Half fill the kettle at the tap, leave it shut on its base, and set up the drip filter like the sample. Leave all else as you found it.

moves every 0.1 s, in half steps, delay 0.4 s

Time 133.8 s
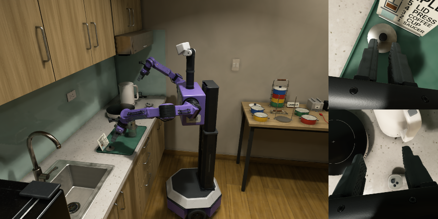C523 R434647780446582519533500594055e527651795 L403703587447584495491500600020e499631546

hold
hold
hold
hold
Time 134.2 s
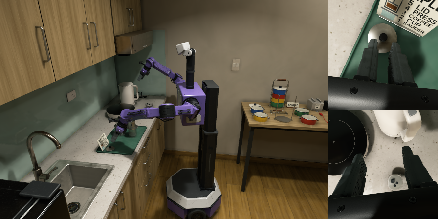C523 R434647780446582519533500594055e527651795 L403703587447584495491500600020e499631546

L490516499500500500514
L482534499
L473552499
L469560498
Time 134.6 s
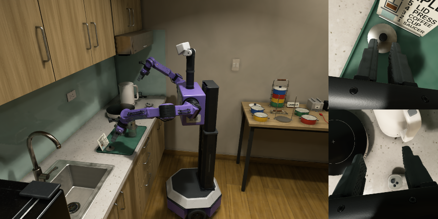C523 R434647780446582519533500594055e527651795 L403703587447584495491500600020e499631546

L469558498
L474552497
L482538499
hold
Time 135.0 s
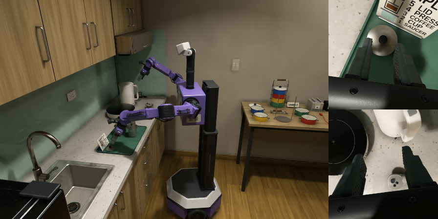C523 R434647780446582519533500594055e527651795 L399709587447585495491500600034e496634548

hold
hold
hold
hold
